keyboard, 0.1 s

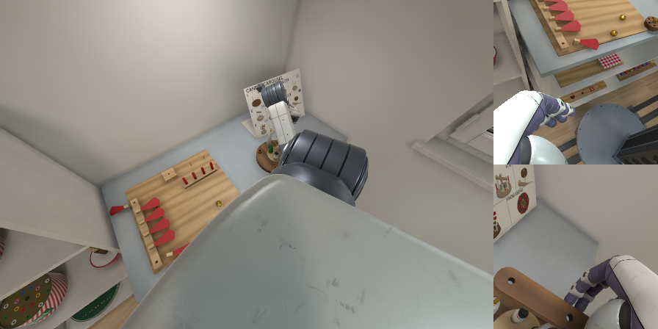R 172 517 585, 0 100 0, 83 0 56, 24, tips 14 27 125, 23 65 126, 6 65 125, -10 43 56, -22 42 51. L -262 515 -301, 68 74 1, 41 -37 -83, 96, tips 15 12 123, 21 -106 124, 4 -106 125, -13 -107 122, -28 -104 102. Base. Head -58 55. Camera 1521, 0 82 57, 100 0 0

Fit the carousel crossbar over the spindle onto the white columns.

R> d1 f4 s1 x15
